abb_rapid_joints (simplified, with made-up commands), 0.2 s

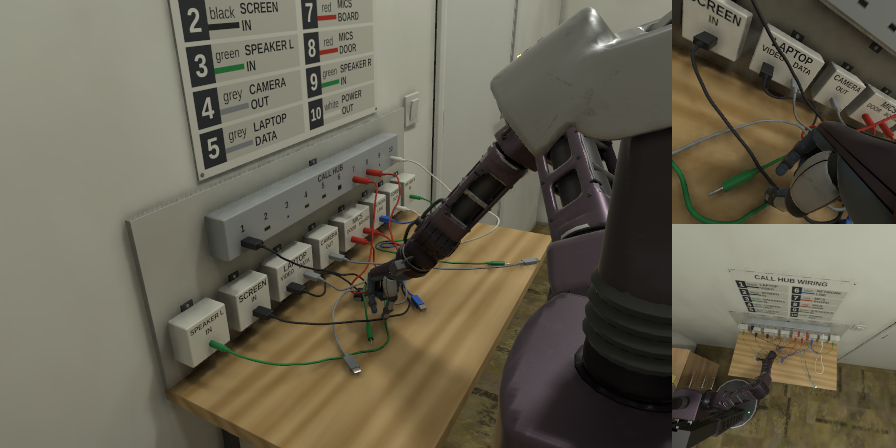R joints -27 126 -18 112 25 -12 122, 445 -399 897, 6 17 -98, 94 -34 -1, 7, tips 13 25 105, 13 53 106, 5 37 62, -8 33 55, -18 33 50. Torso joints 621. Base. Camera 64 308 1422, 51 -77 -40, -84 -53 -5
MoveAbsJ [-27.3,126.1,-17.9,111.9,24.9,-11.9,121.6], v10, fine, tool0;
g_MoveTo 6.6;
Set_thumb [12.7,25.5,104.6];
Set_index [13.3,52.9,105.7];
Set_middle [5.0,36.5,62.3];
Set_ring [-8.0,33.4,55.2];
Set_little [-17.5,33.2,49.6];
Set_torso [620.9];
Set_base [0.0,0.0,0.0];

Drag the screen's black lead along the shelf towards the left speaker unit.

MoveAbsJ [-31.4,123.5,-14.0,111.3,24.7,-16.2,121.7], v100, fine, tool0;
g_MoveTo 6.4;
Set_thumb [13.1,25.9,104.9];
Set_index [13.2,52.8,105.7];
Set_middle [4.9,36.5,62.4];
Set_ring [-8.1,33.4,55.2];
Set_little [-17.3,33.2,49.7];
Set_base [0.2,0.1,0.0];
